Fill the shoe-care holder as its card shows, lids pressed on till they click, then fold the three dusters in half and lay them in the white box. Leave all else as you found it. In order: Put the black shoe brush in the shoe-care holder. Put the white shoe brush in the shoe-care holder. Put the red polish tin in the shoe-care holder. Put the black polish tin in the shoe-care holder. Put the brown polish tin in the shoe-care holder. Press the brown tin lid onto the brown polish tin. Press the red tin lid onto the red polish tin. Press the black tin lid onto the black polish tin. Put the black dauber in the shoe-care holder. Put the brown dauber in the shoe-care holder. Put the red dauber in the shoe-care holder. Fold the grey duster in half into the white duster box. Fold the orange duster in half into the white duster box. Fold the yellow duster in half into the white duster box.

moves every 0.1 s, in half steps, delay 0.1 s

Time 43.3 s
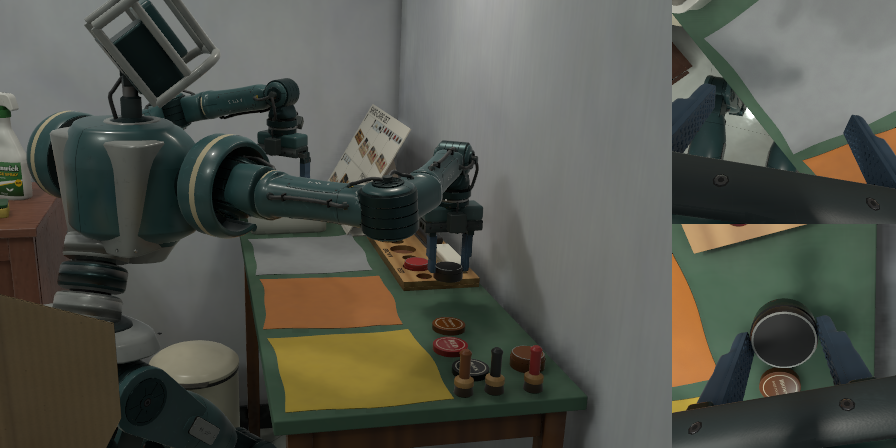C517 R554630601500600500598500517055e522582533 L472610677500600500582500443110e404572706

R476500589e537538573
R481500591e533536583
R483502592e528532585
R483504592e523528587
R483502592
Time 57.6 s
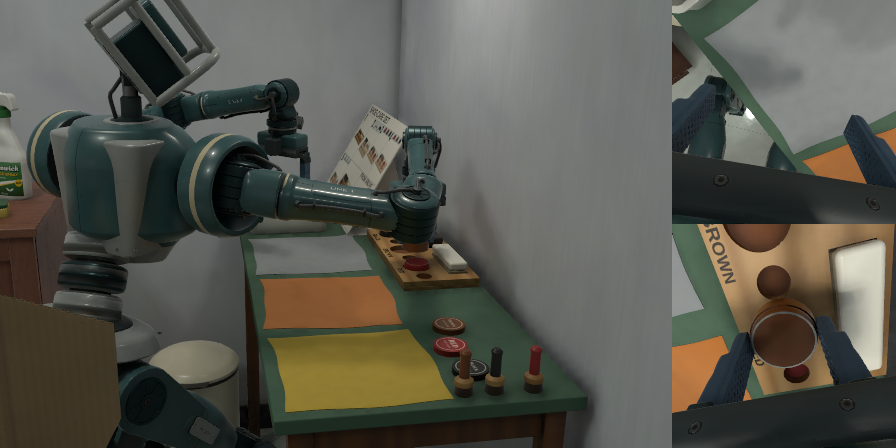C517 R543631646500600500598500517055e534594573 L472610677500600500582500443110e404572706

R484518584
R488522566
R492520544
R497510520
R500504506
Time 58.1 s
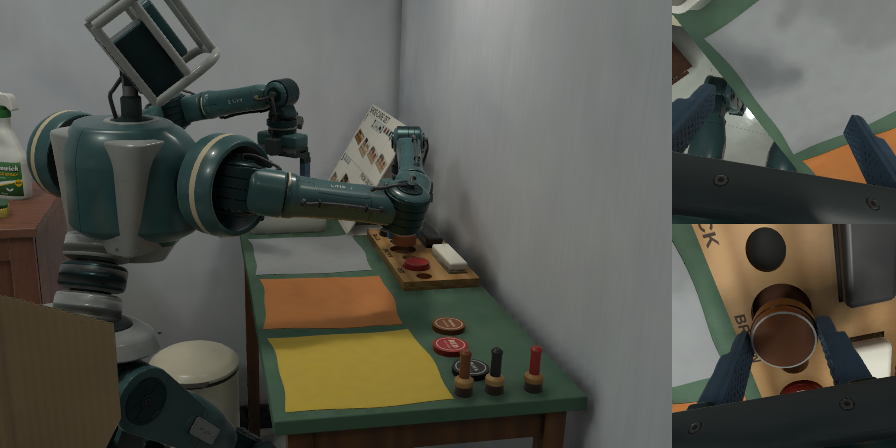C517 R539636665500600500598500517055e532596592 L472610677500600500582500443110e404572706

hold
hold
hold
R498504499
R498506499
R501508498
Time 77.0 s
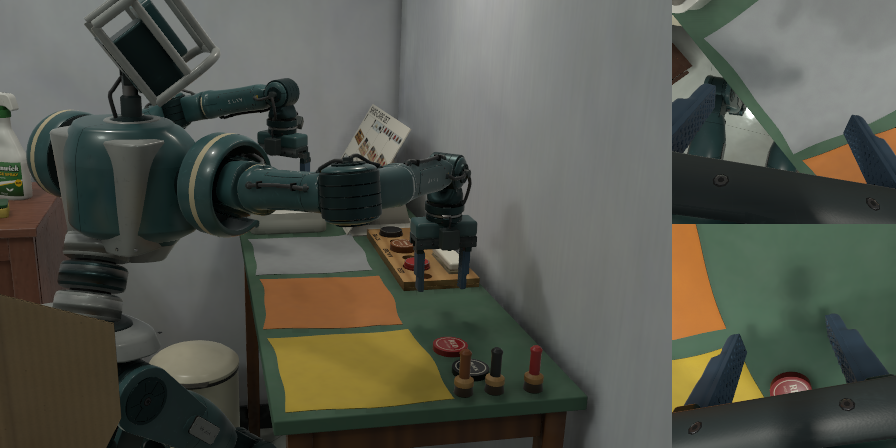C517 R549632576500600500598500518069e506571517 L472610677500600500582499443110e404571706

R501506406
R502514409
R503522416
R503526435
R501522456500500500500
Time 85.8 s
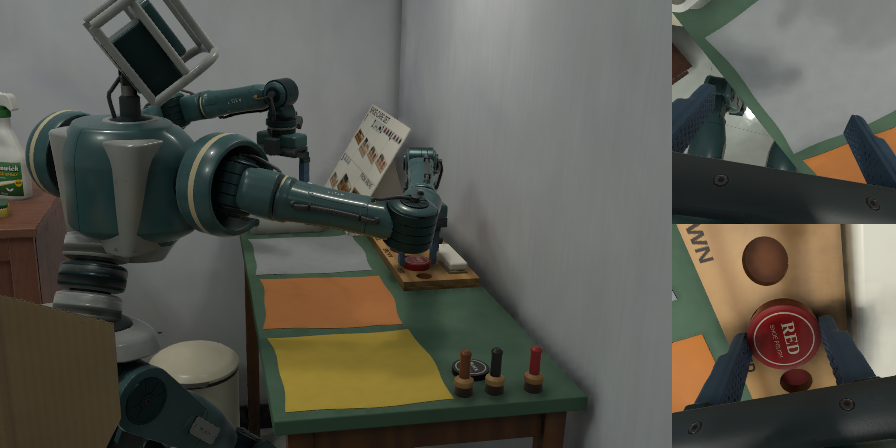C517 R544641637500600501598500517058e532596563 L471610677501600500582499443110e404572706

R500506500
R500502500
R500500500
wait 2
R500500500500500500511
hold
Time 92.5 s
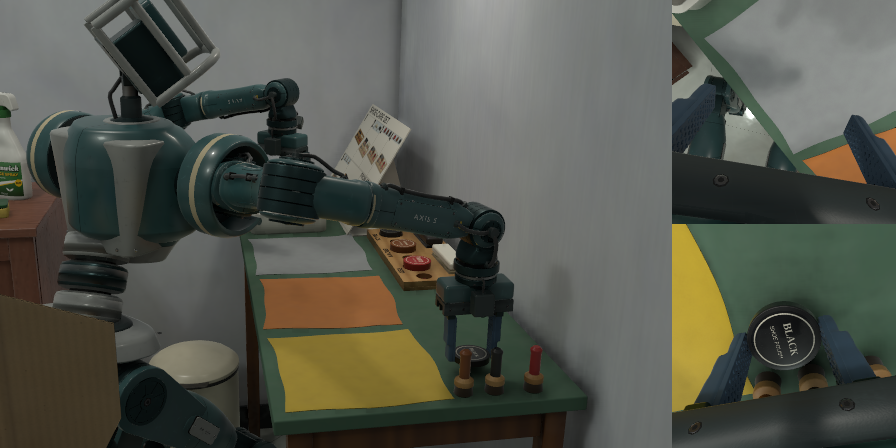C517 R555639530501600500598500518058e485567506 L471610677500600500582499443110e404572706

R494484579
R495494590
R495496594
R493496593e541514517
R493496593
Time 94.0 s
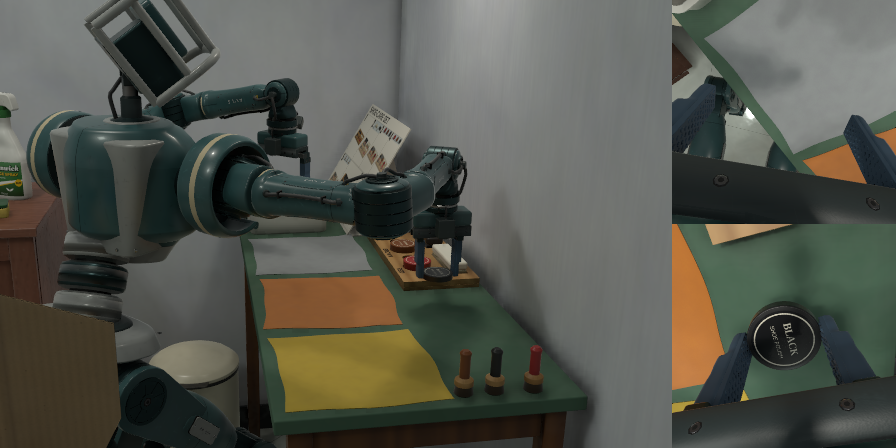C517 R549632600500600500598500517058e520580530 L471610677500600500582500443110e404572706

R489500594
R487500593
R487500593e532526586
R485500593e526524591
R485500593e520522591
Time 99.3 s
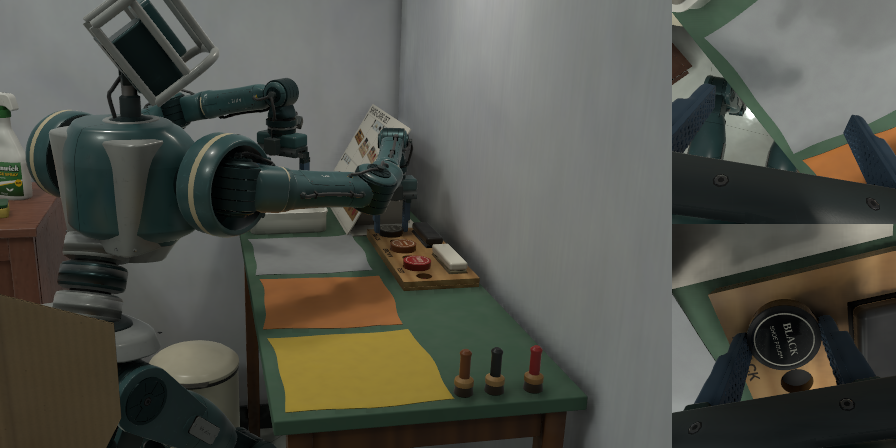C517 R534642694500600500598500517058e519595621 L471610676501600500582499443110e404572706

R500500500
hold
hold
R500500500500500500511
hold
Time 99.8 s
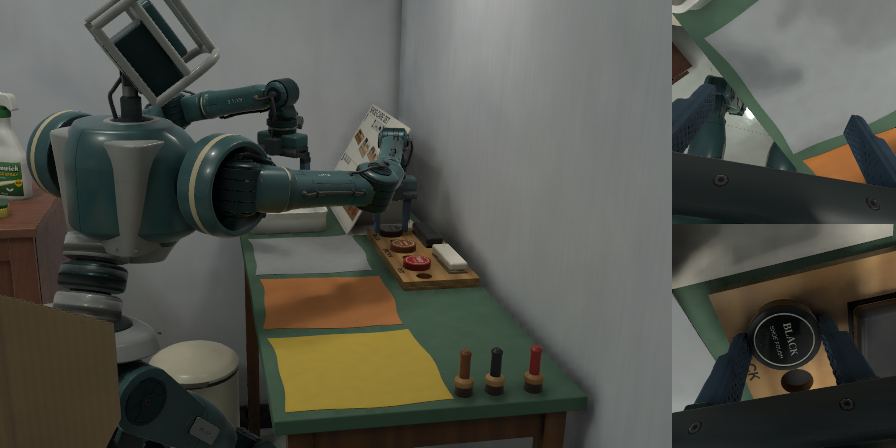C517 R534642694500600500598500517058e519595621 L471610677500600500582499443110e404572706

hold
hold
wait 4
R500478500
R500456496
R501446479
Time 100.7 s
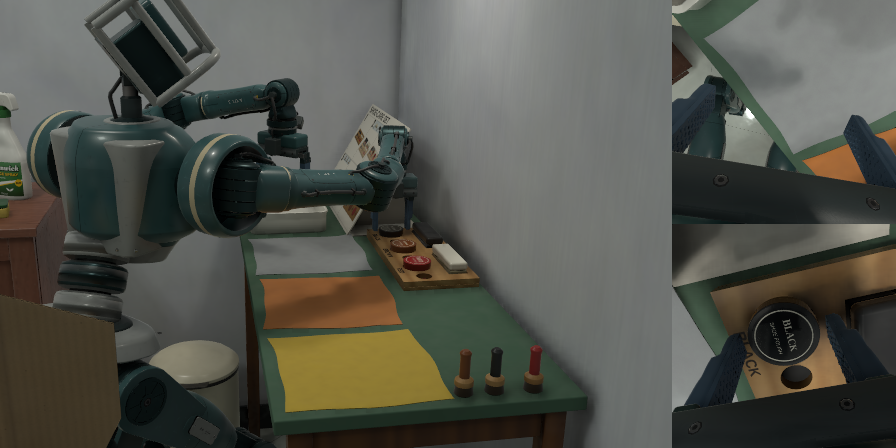C517 R534639694500600500598500517069e519594621 L472610677500600500582499443110e404572706

R505452457
R510466433
R512480417
R513492407e540502408
R514496405499500502463e536492402
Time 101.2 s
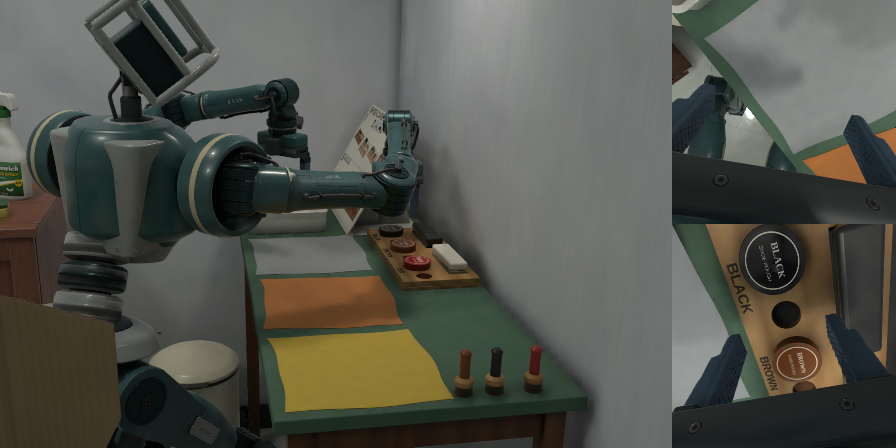C517 R536629678500600501598500517069e527592609 L472610677500600500582499443110e404572706

R514498405e528494406
R512498404e520498405
R512498404
R514498405
R516500406
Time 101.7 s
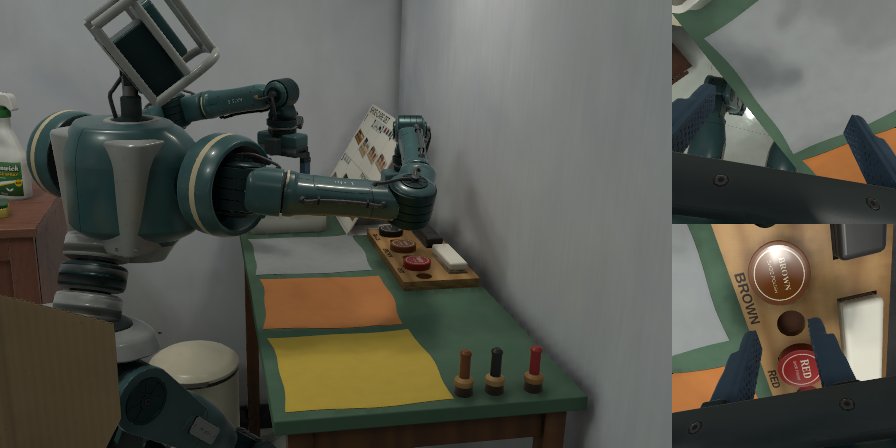C517 R540628653500600501598500517036e534591583 L471610677501600500582499443110e404572706

R514498405
R514498405
R513498407
R513496407
R514496405
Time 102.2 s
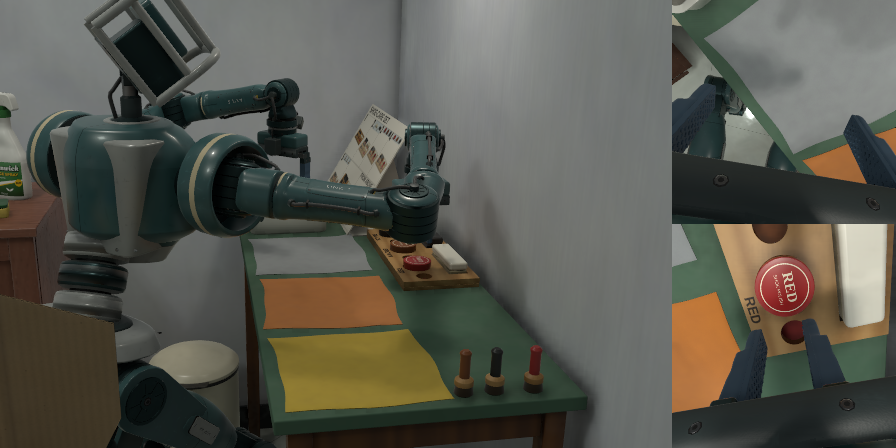C517 R544627628500600501598500517032e532589558 L472610677500600500582499443110e404572706

R514496405
R514498405
R515498407
R514498405
R514498405
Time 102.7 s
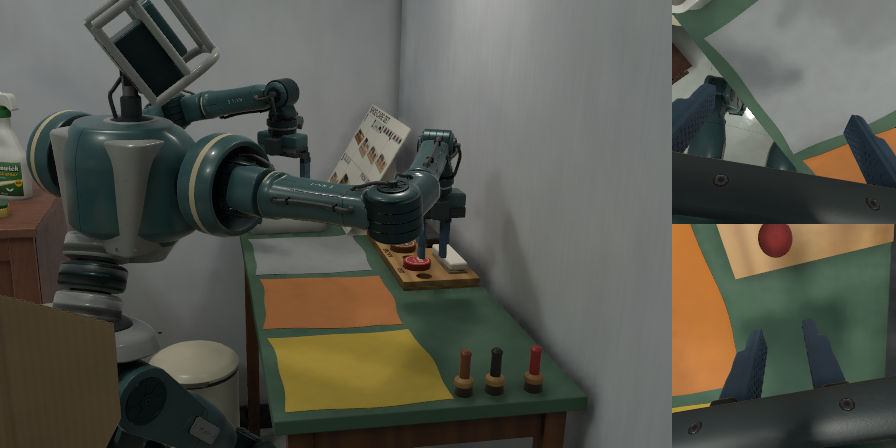C517 R548626603500600500598500517032e523583535 L471610677500600500582499443110e404572706

R514496405
R513496407e446476444
R514496405e445484448
R514498405
R514498405
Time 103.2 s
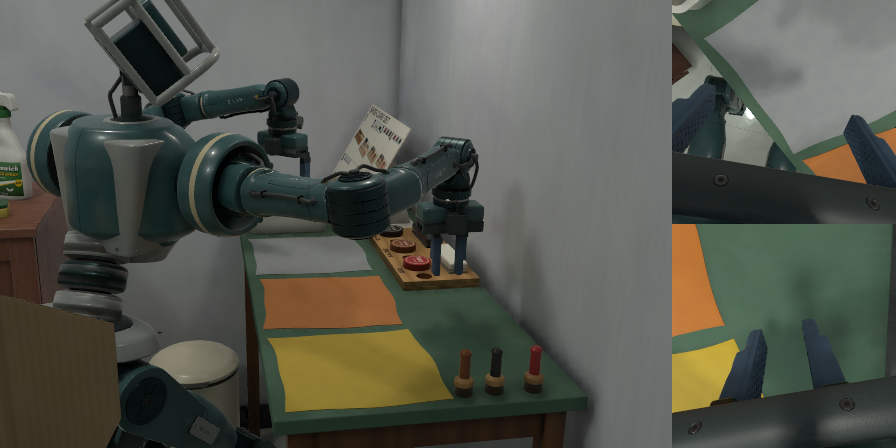C517 R552625578500600500598500518032e509575519 L472610677500600500582499443110e404571706

R513498407
R513496407
R514496405
R514498405500500500500
R514500405
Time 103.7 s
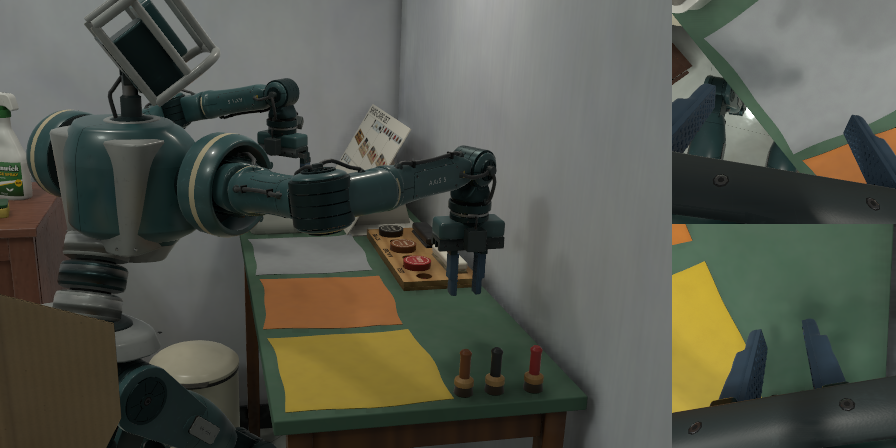C517 R556624553500600500598500518032e495571510 L471610677500600500582499443110e404571706

R513500407
R513502407
R513506407
R514508405e486510493
R514508409
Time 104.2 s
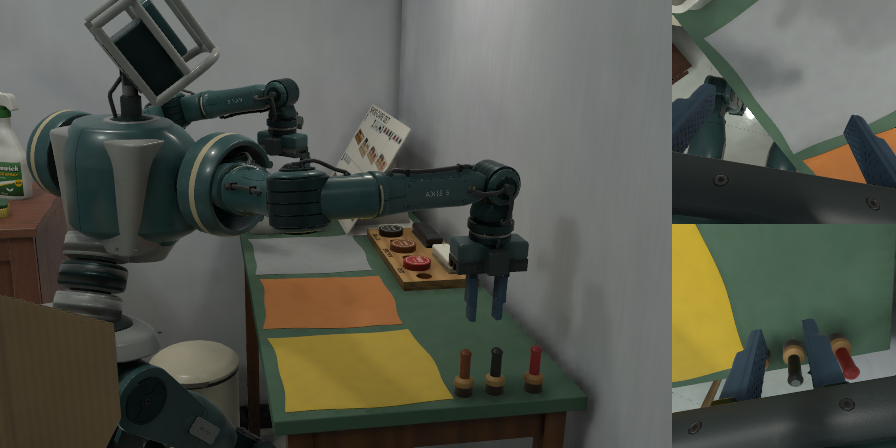C517 R559624528500600500598500518032e488570506 L471610677501600500582499443110e404571706

R512506428
R508504450
R503504475
R501502492
hold
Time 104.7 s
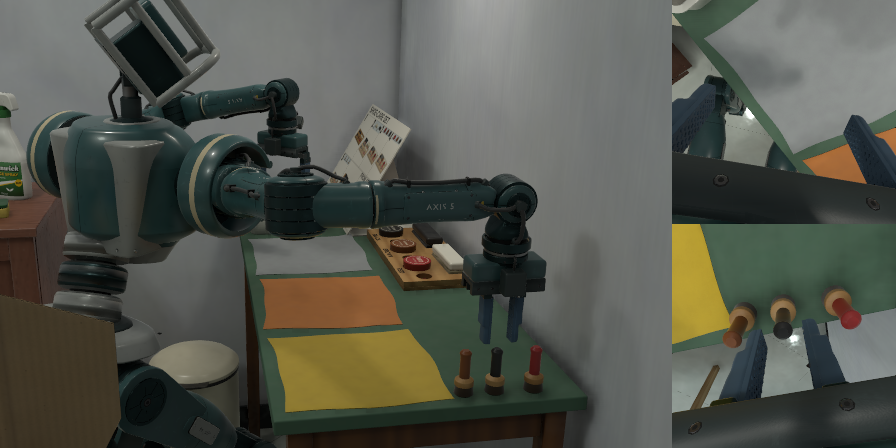C517 R562626514500600500598500518032e487572505 L472610677500600500582499443110e404572706

hold
R500508500
R500518500
R499528497
R499532497
R500536500
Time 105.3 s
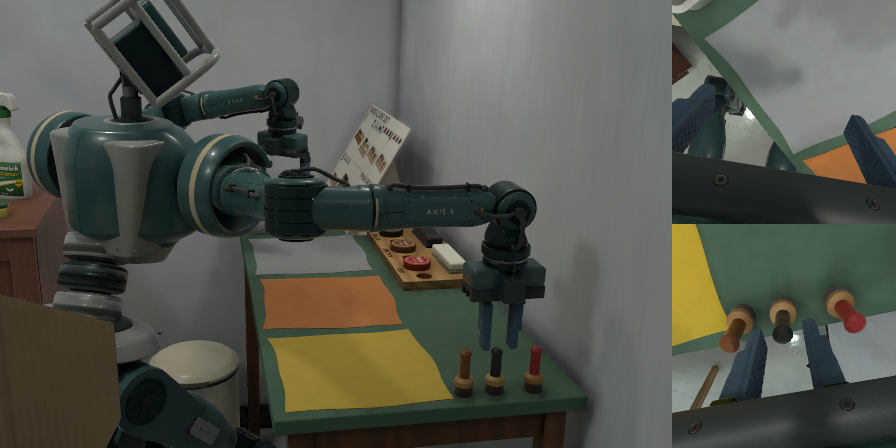C517 R562629513500600500598500518032e487573505 L471610677500600500582499443110e404572706

R500536500
R500528500
R500518500
R499510502
hold
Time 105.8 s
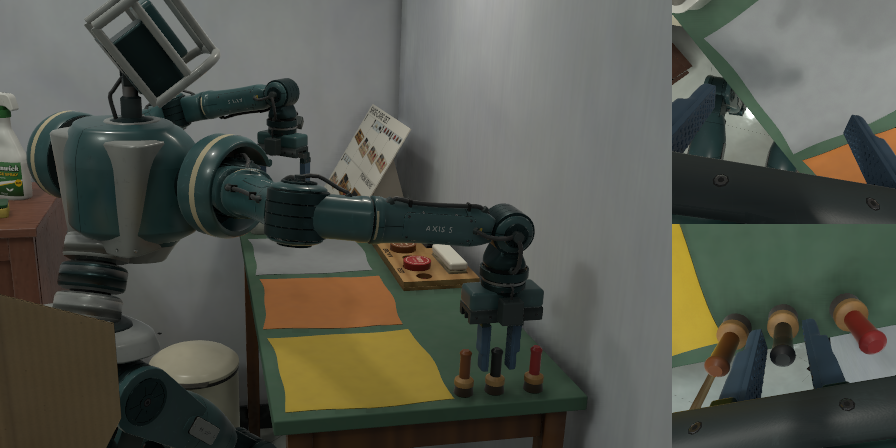C517 R561637513500600500598500518032e487575505 L471610677500600500582499443110e404572706

hold
R500500500500500500496
hold
hold
R500500500500500500496
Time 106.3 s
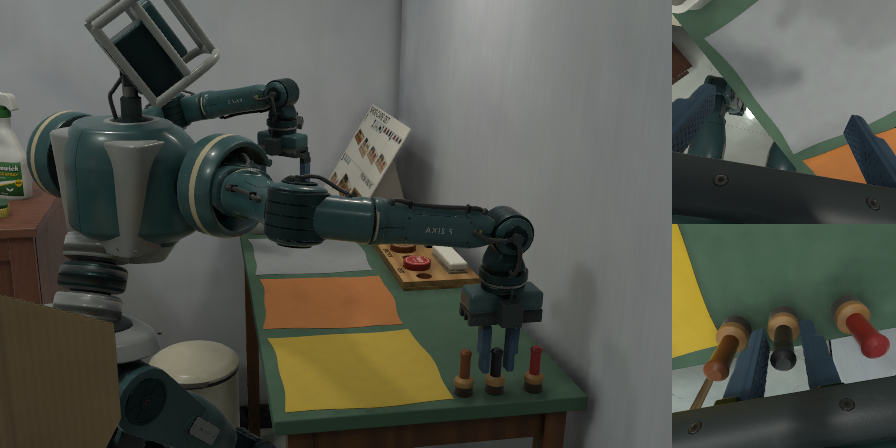C517 R561638513500600500598500518028e487575505 L471610677500600500582499443110e404572706

hold
R500500500500500500496
hold
R500500500500500500496
hold
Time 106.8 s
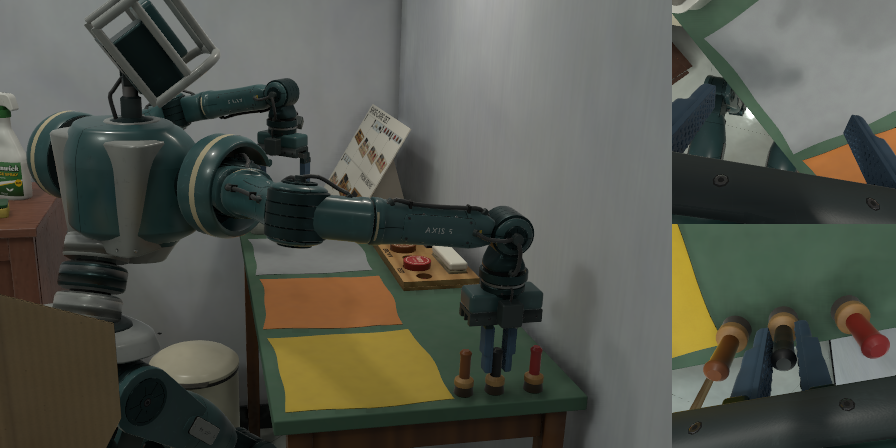C517 R561638513500600500598500518018e487575505 L471610677500600500582499443110e404572706

R500500500500500500496
hold
R500500500500500500496
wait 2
R499480502
R499460508
R497452525
R494456545
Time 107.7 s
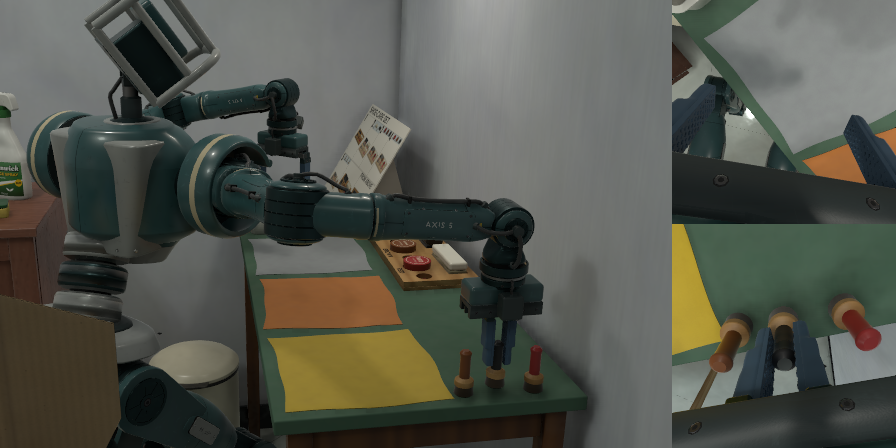C517 R561633514500600500598500518017e487574505 L472610677500600500582499443110e404572706

R491470565
R489486581
R489496592
R489496594
R489496594
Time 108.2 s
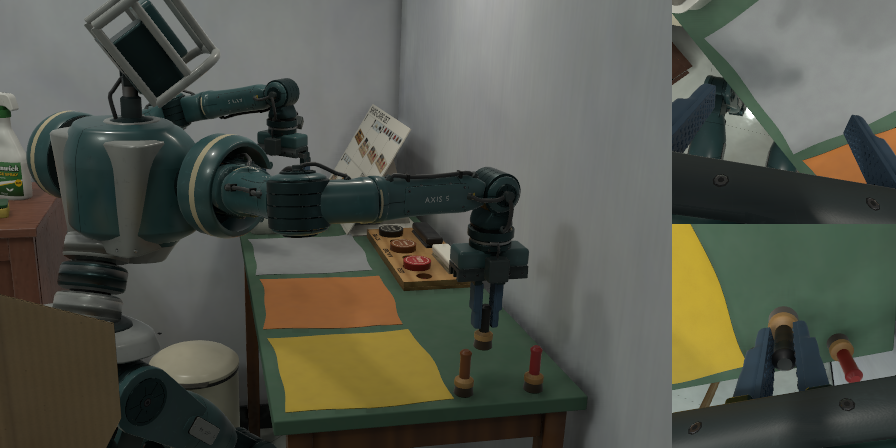C517 R559627532500600499598500517017e488571506 L472610677500600500582500443110e404572706

R489496592
R489496592
R488496591e538514518
R487496593
R489496594
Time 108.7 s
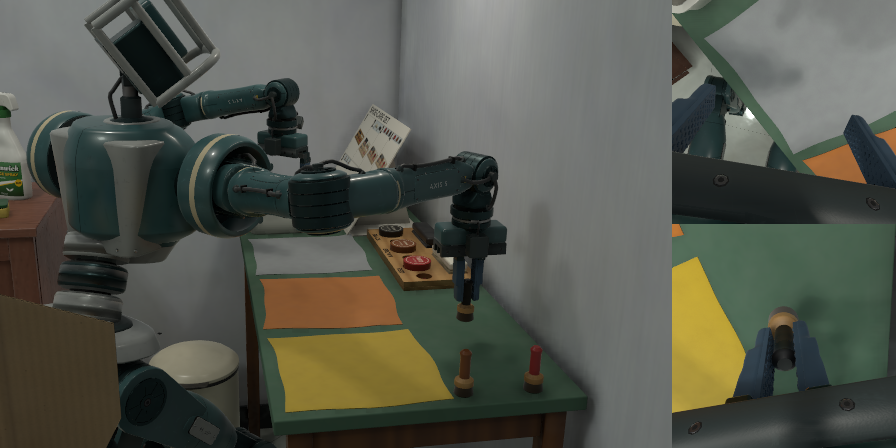C517 R555626556500600500598500517017e496572510 L471610677500600500582499443110e404572706

R489496592
R489496594
R489498594
R489498594
R489496592
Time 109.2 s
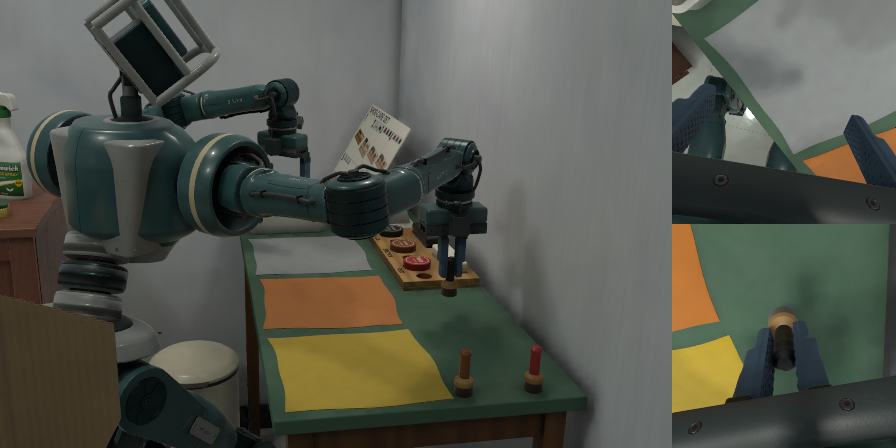C517 R552625581500600500598500517017e510576520 L471610677500600500582500443110e404572706

R488496591
R488496591
R487498593
R487498593
R487498593
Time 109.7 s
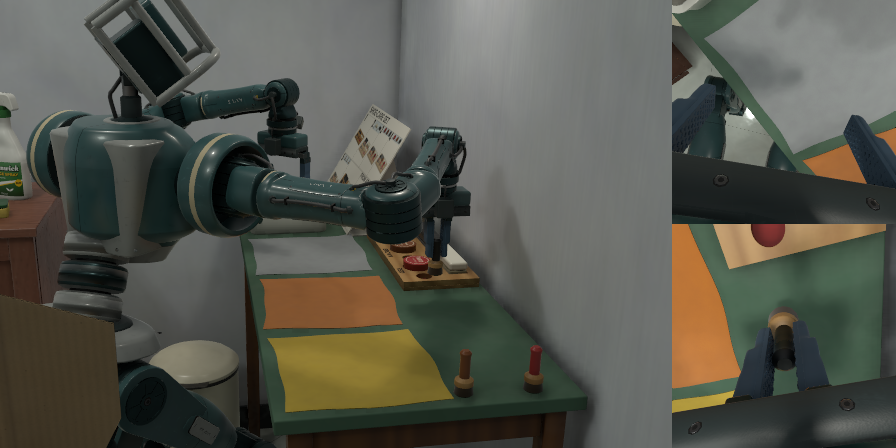C517 R549625606500600500598500517017e524583536 L472610677500600500582500443110e404572706

R487498593
R485500593
R485500593e524514586
R485500593e519508588
R485500593
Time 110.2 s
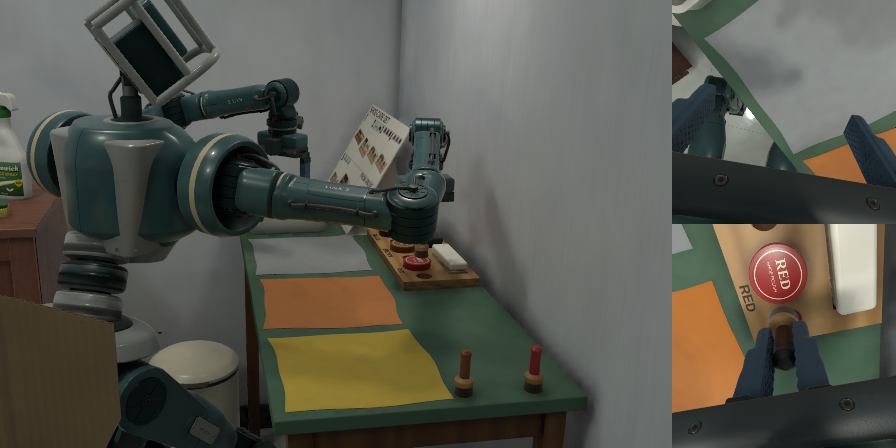C517 R544625633499600500598501517017e533589564 L472610677500600500582500443110e404572706

R486502591
R486500591501500498500
R485500593e498490587
R485500593e493480587
R485500593e488482585
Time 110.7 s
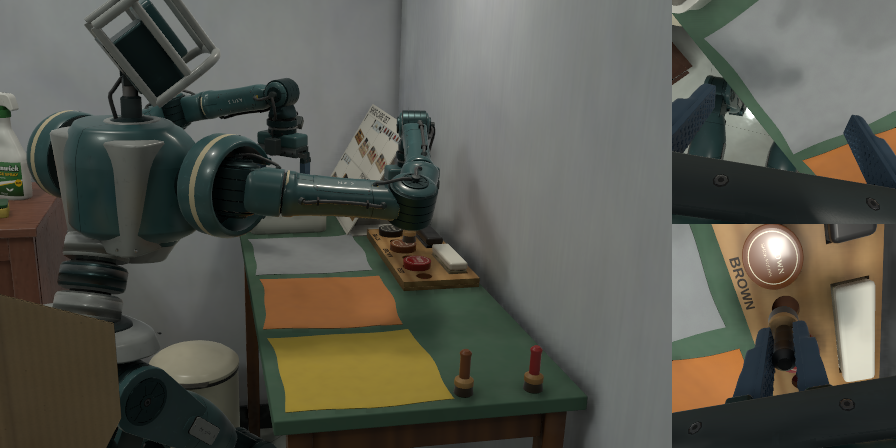C517 R541625655500600500598500517017e534590583 L472610677500600500582500443110e404572706

R486506589e482494583
R488514585
R490518567
R492518544
R497512520
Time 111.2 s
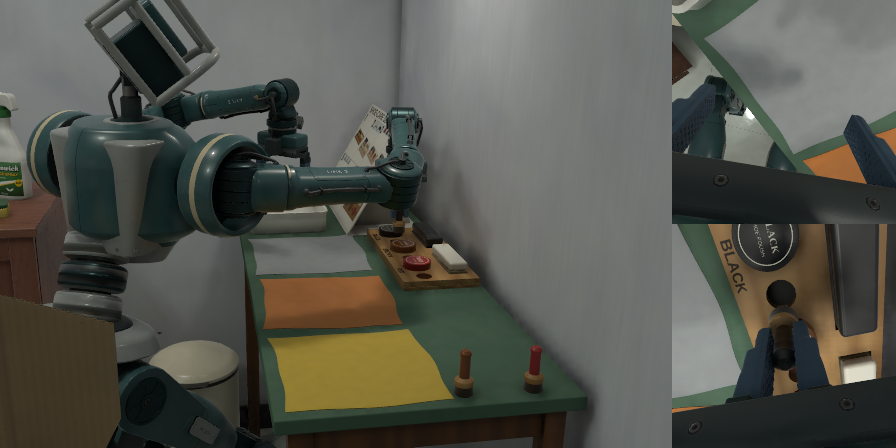C517 R537627677500600500598500517017e529588604 L471610677500600500582500443110e404572706

hold
hold
hold
R500502500
R501504498
R501508498
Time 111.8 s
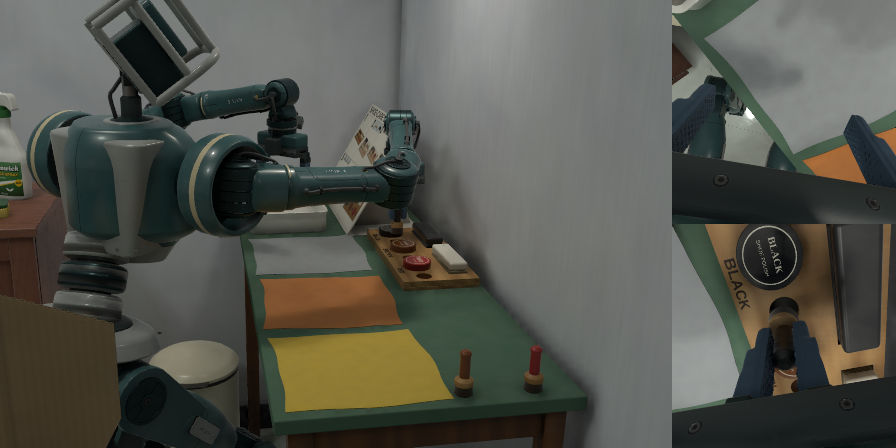C517 R536629680500600500598500517017e528589607 L471610677500600500582499443110e404572706

R501510498
R500512500
R500510500
R500508500
R500506500
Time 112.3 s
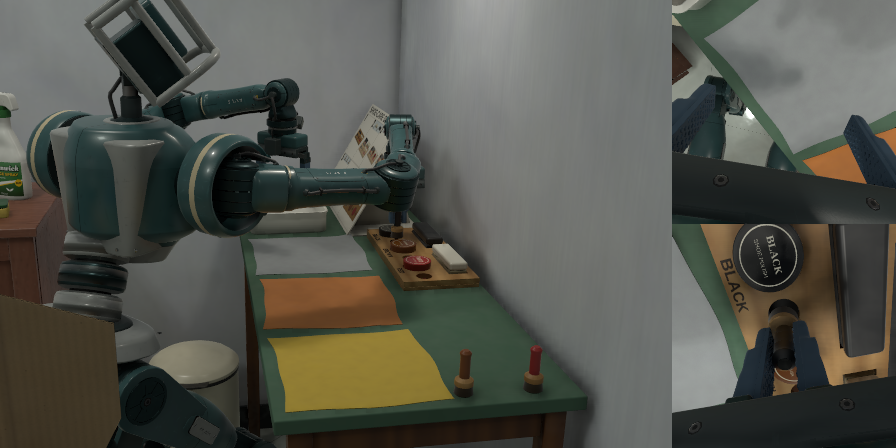C517 R537632680500600500598500517017e528590606 L472610677500600500582499443110e404572706

R502508501
R502510501
R500510500
R500508500
R500508500
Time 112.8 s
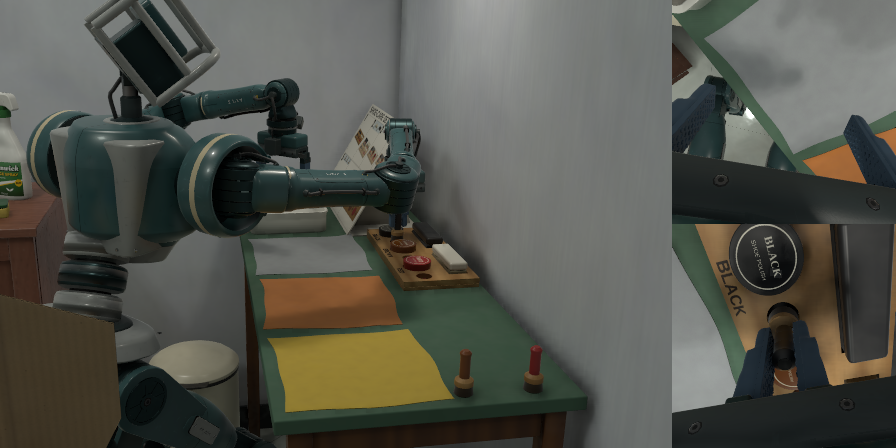C517 R537634680500600500598500517017e528591606 L472610677500600500582499443110e404572706

R500510500
R500510500
R500510500
R500510500
R500510500
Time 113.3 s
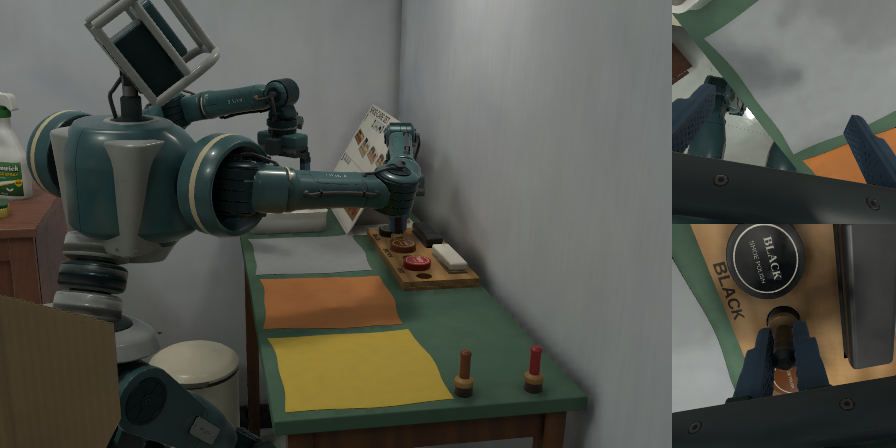C517 R537636680500600500598500517017e528592606 L471610677500600500582499443110e404572706

R500508500
R500500500
hold
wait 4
R500500500500500500515
hold
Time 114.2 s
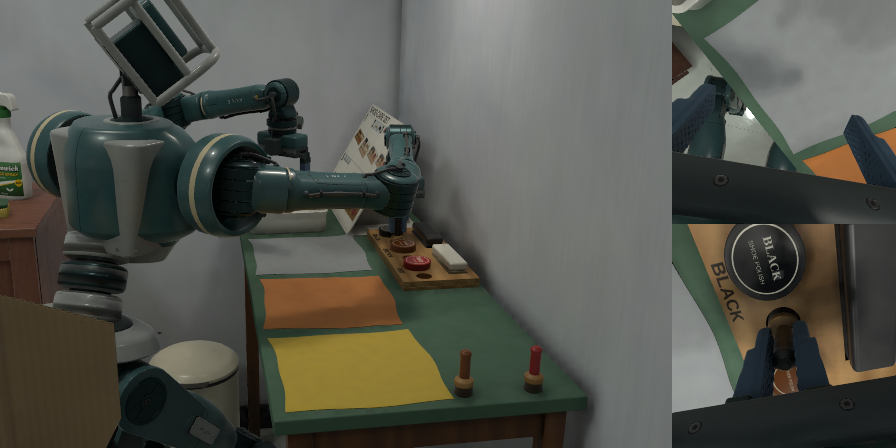C517 R537637680500600500598500517017e528592606 L471610677500600500582499443110e404572706

hold
hold
hold
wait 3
R500478500
R501456498
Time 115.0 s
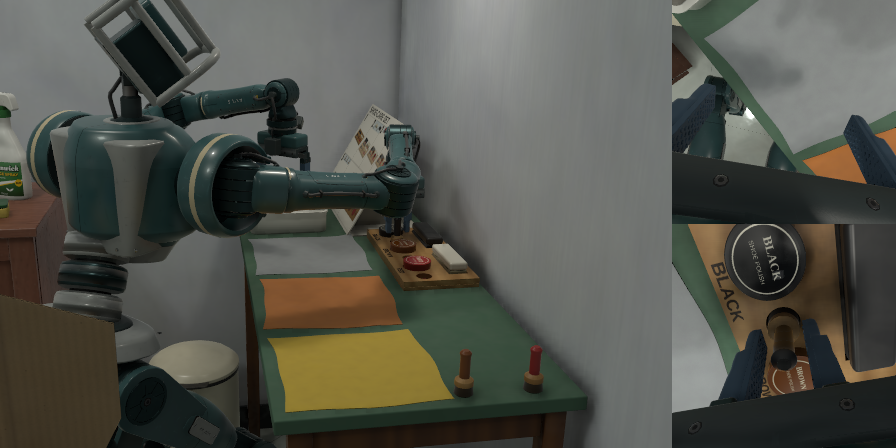C517 R537637680500600500598500517032e528592606 L471610677500600500582499443110e404572706

R499436491
R499434478
R503454452
R506480426e525488428
R509498407e526488407
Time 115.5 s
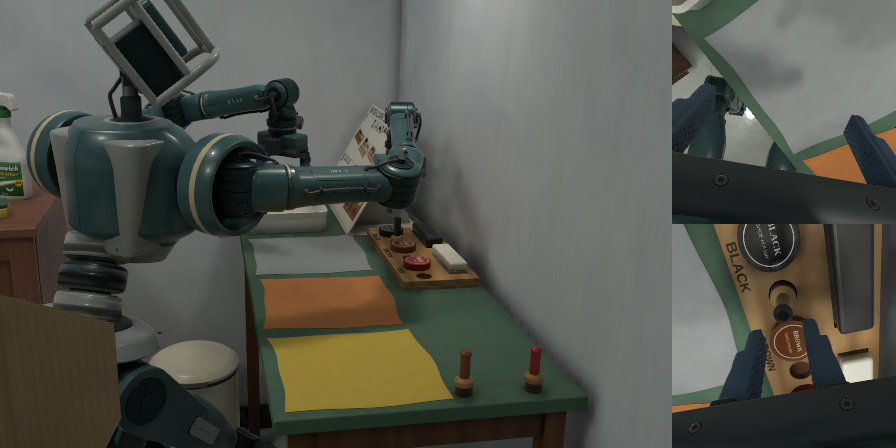C517 R537623675500600501598500517032e530587602 L471610677501600500582499443110e404572706

R506500404e520494401
R504500403e513498402
R506502404
R506502404
R506502404
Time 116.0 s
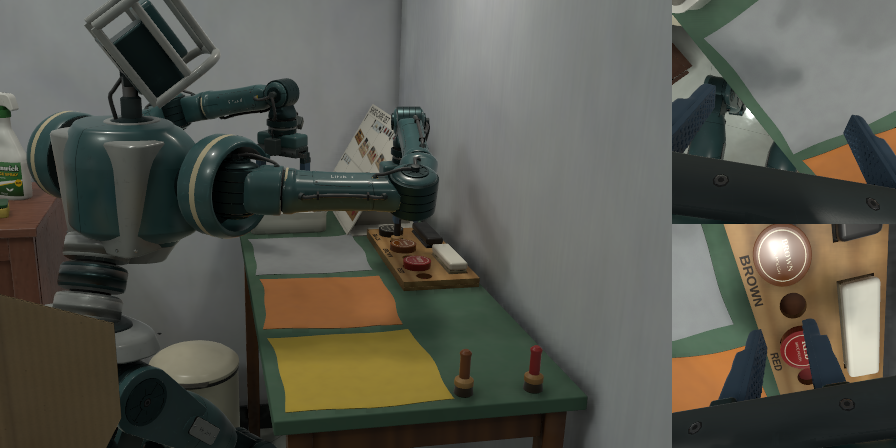C517 R539623650501600501598499517032e534586577 L471610677500600500582499443110e404572706

R506502404
R508500405
R508502405
R506502404
R506502404
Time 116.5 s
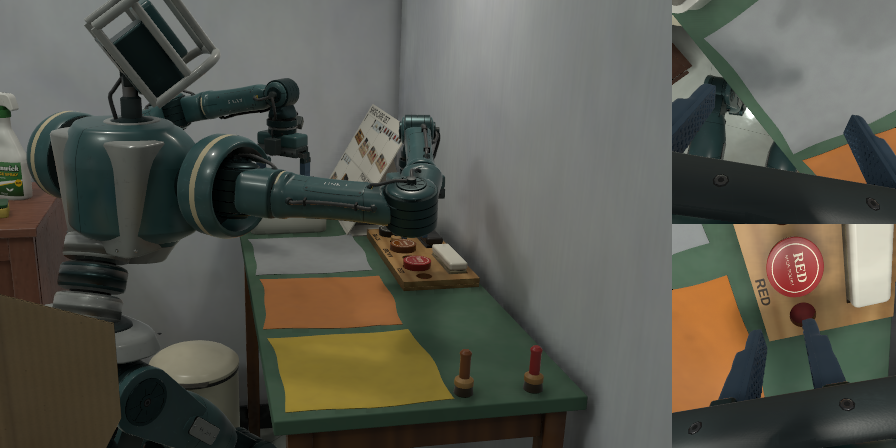C517 R541623624501600501598499517032e531585552 L471610677500600500582499443110e404572706

R506500404499500502500
R506500404
R508502405
R506502404
R506502404
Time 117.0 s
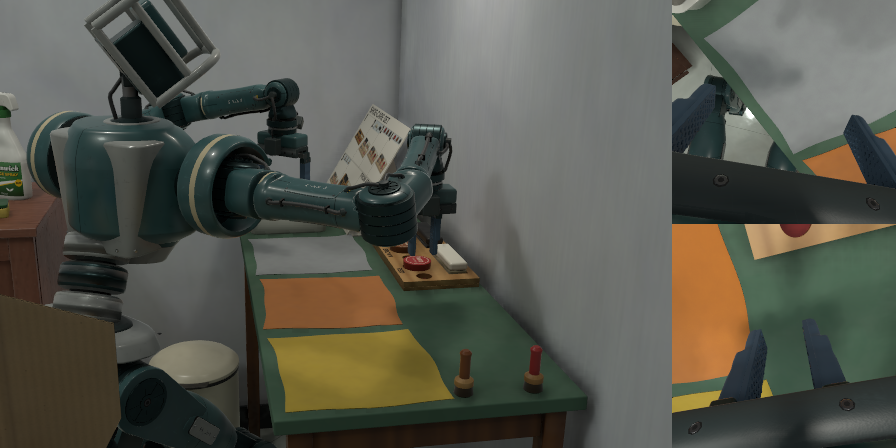C517 R543623599500600500598500517032e518581529 L471610677500600500582499443110e404572706

R505502406
R507502407
R508500405
R506500404
R506500404
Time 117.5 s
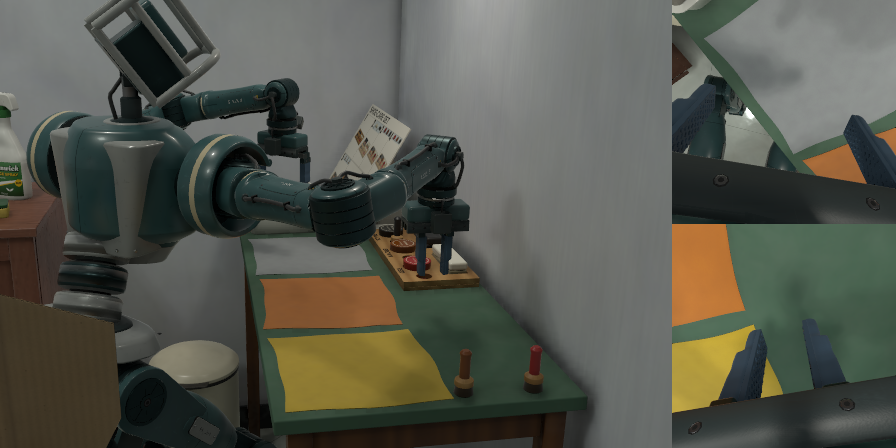C517 R544623574500600500598500518032e501577513 L471610677500600500582499443110e404572706

R506502404e440500467
R508502405
R506502404500500500500
R506502404
R505502406
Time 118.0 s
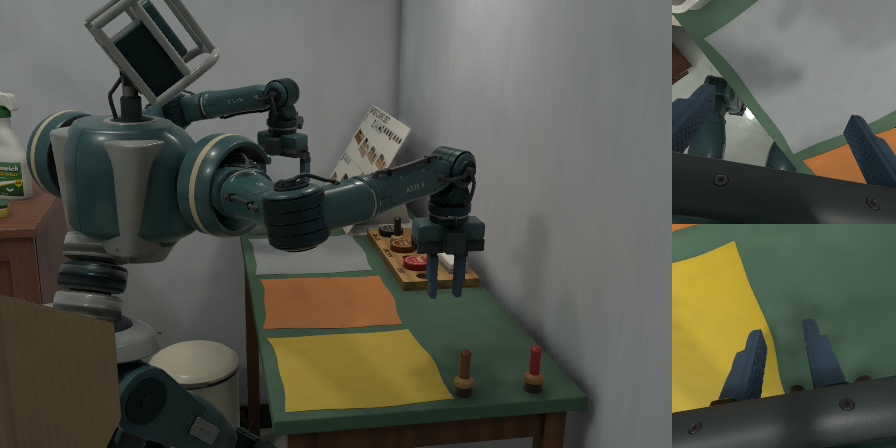C517 R546623548500600500598500518032e485575504 L472610677500600500582499443110e404572706

R507504407
R508504405e469504491
R508508405e475508493
R508512409e487510495
R507510428e492504497
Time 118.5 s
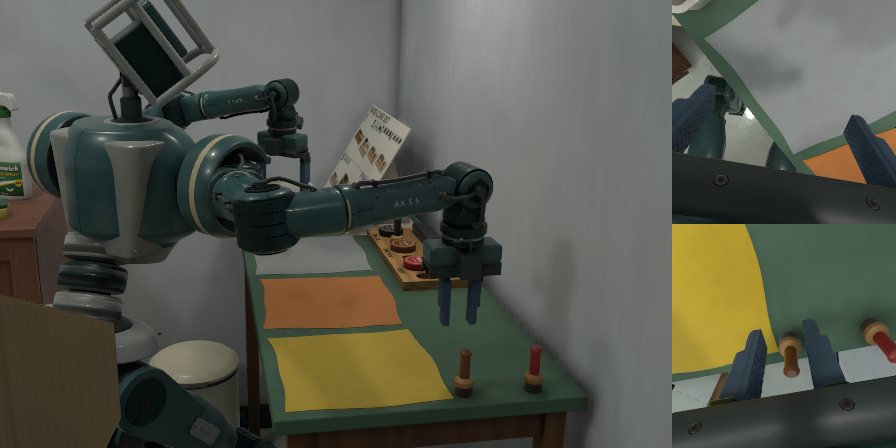C517 R548624523500600500598500518032e476576501 L471610677500600500582499443110e404572706

R505508451
R503504475
R501502492
hold
R500500500
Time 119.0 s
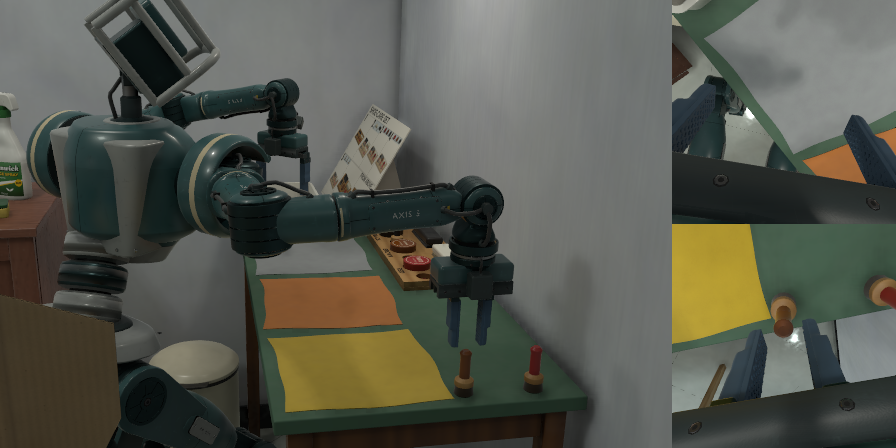C517 R549626511500600500598500518032e475577501 L471610677500600500582499443110e404572706

R500500500
R500508500
R499518502
R499526502
R499532502
R500536500
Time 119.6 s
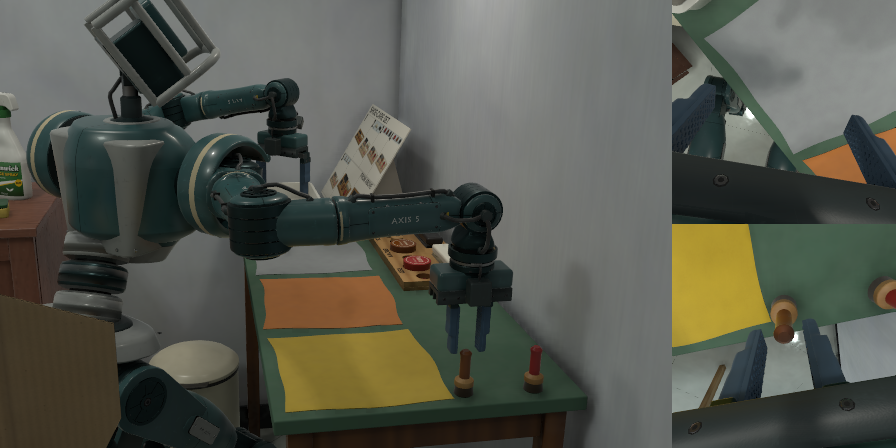C517 R549629511500600500598500517032e475577501 L472610677500600500582499443110e404572706

R500536500
R502528501
R501520503
R500510500
hold
